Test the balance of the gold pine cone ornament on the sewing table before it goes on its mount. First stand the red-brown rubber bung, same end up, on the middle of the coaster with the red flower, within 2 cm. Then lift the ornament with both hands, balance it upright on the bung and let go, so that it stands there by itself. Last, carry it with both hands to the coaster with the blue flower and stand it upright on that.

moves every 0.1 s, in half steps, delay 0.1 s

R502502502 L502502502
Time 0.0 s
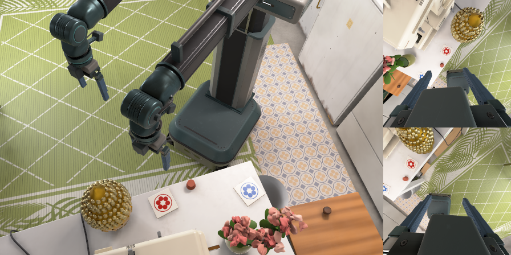C559 R428694399500600501416500555080e440632421 L476694341500600500416500555080e490632363

R501502496498496498500 L506502503500502502500
R496502489495490495500 L509502506499506506500
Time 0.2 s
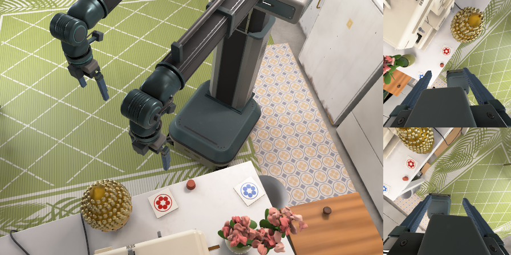C559 R429694399501600501416500555080e440632421 L476694341500600500416500555080e490632363

R493502483493484493500 L517502509498512510500
R490500476491478492500 L522500512500516514500
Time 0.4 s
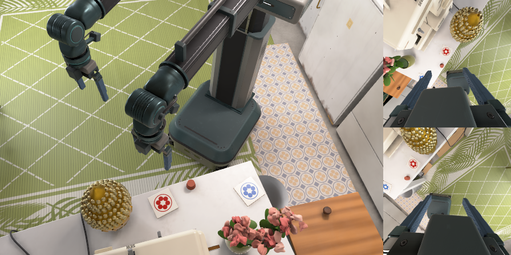C559 R428694397503600498414503551080e439632421 L477694341497600499418498557080e491632363

R489500470488474490500 L524500512499518516500
R489498468486472489500 L529498511497518516497
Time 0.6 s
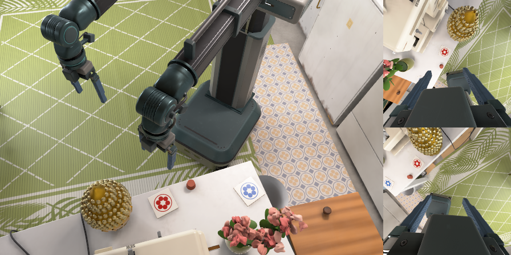C559 R426694394507600495410508542080e436632420 L480694342492600500422494563080e496632365

R488496465484472489500 L528498513495520517500
R488494465484472489500 L528496513495520517500
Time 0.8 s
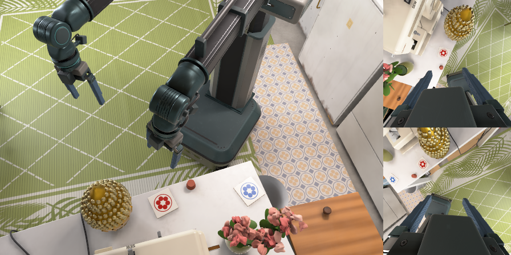C559 R425694391512599491406514532080e432632418 L483694343485599499427490568077e502632366

R488494465483470491500 L528494515495520517500
R488492465481470493500 L528494513495518517500
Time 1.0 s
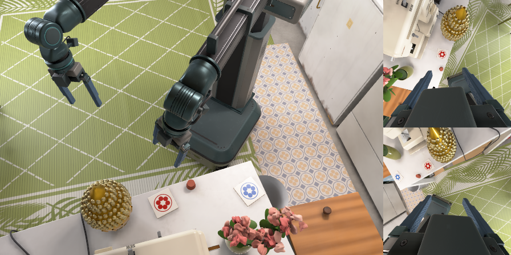C559 R423693386518597485404521517080e425632416 L487693345477597499435486575077e512632369

R488492465481472493500 L528492515495518517500
R487490467481474493500 L528492513493520517497
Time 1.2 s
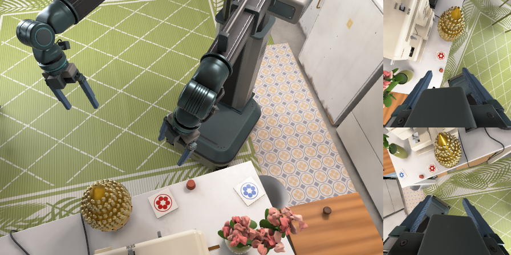C559 R422692383522596481403523508080e423632416 L489692346472596499440484578077e515632370

R488488465481472493500 L528490513493520517500
R488488465479472492500 L528488513493518517500
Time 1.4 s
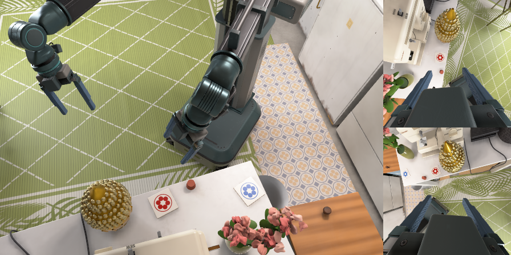C559 R420690379526594477404526496080e419632414 L492691347466594499448482583077e521632372

R488486465479474494500 L528488515491518517500
R487484467478474496500 L528486515491518517497
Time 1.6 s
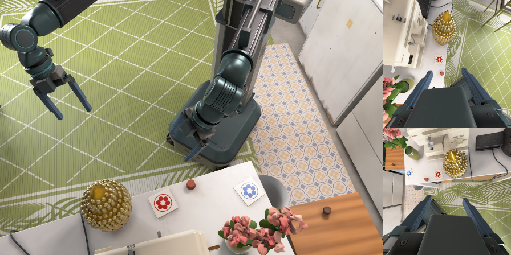C559 R419688374533590472406528481080e413632412 L496689349459591498457482588074e530632374

R488482465476474496500 L528484513491518517500
R488482465476474496500 L528484513491518517500
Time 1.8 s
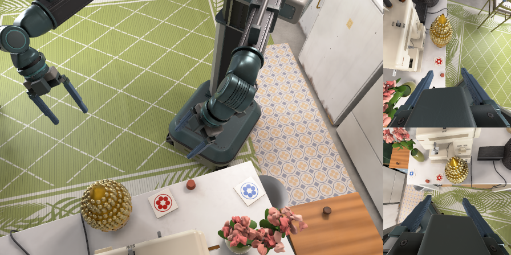C559 R417687371536588469408527472080e411632411 L498687350454589498462482591071e533632375

R488482465476476496500 L528484515489516518500
R488480465476476496500 L528482515489516518500
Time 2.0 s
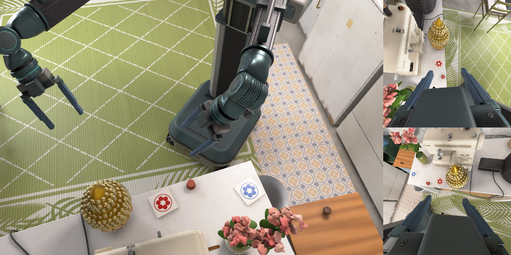C559 R416685367540584465412526460080e407632410 L501685351448586499469483594071e539632376

R488478465474476497500 L528482513489516516500
R488476465474478499500 L528480513487516516497
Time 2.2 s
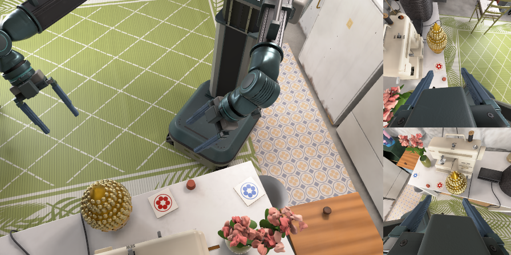C559 R414681362546579460418521448080e400632407 L505683353441581498478486597071e547632379

R487476467474478499500 L528478515487516518500
R487476467474478499500 L528478515487516518500
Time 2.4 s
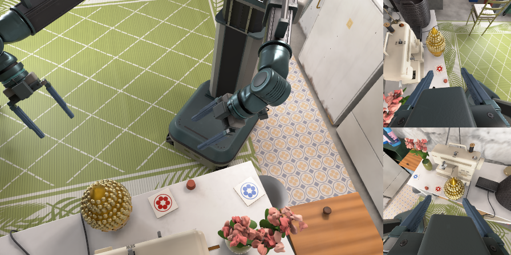C559 R413679359549576457421517441080e399632406 L507681354438578498483489598071e550632380

R487476467474480499500 L526480513487514516500
R489476470476482500500 L524480512487512514500
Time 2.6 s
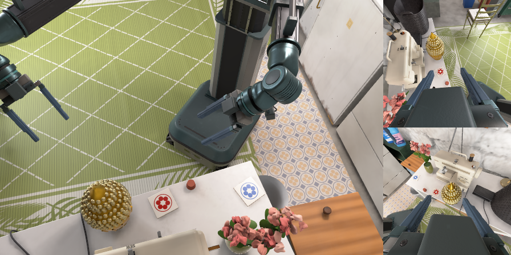C559 R411677355553572454426511433080e395632404 L510678355432574498489493599068e555632382

R492480474480486500500 L521482510490510512500
R495484481484490501500 L517486509492508509500
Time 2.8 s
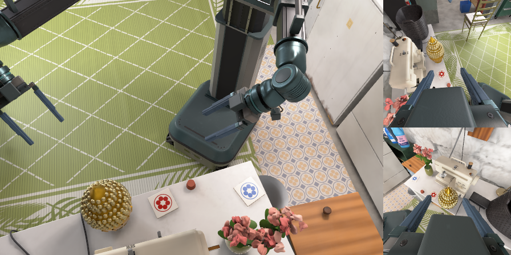C559 R410674352556567451431505428080e391632402 L512676356429570498494497600068e560632383

R498490489490494500500 L511492506495504505500
L503498505498502502497
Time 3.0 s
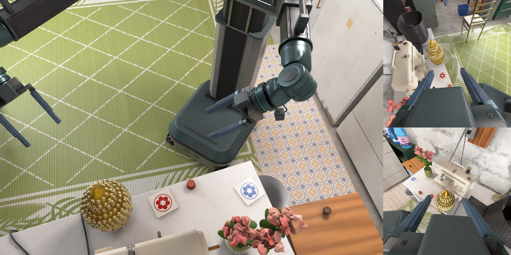C559 R409672349557565450433501425080e390632401 L514674357426568498497500600068e562632384

R500500502 L502500502500500500497
L502502500500500500497
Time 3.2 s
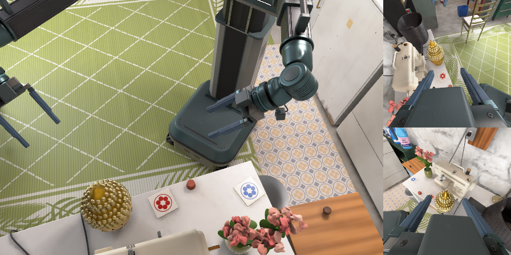C559 R409672349558564449434500425080e389632401 L514674357426567498497500600068e563632384

hold
L500502502
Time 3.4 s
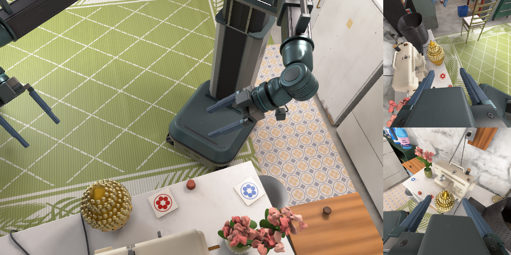C559 R409672349558564449434500425080e389632401 L514674357426567498497500600065e563632384

hold
hold
L502502502
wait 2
L503502505
hold
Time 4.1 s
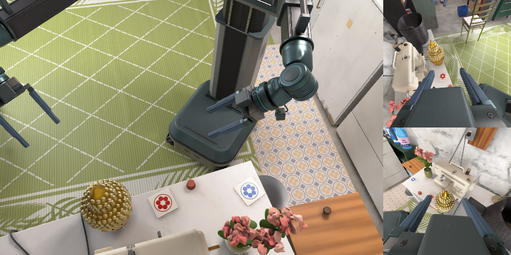C559 R409672349557564449434500425080e389632401 L514674357426567498497500600065e563632384

hold
hold
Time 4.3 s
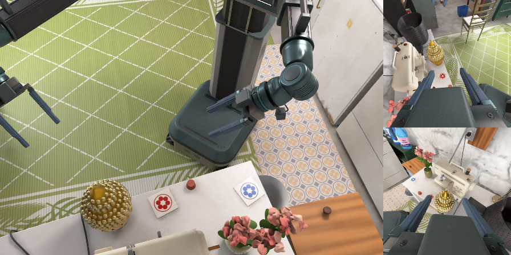C559 R409672349557564449434500425080e389632401 L514674357426567498497500600065e563632384

hold
R502506502 L502506502
R502512502e500510500 L502514502e498510498
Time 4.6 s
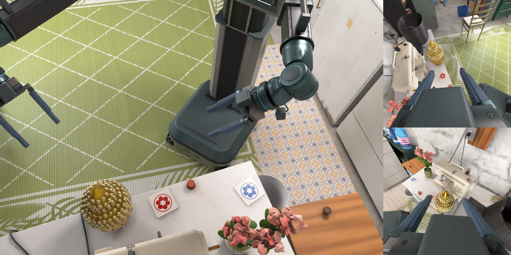C559 R409672349557564449434500425080e389632401 L514674357426567498497500600065e563632384

R502520500e500518500 L500522502e498518498
R502528500e500526500 L500528500e498526498
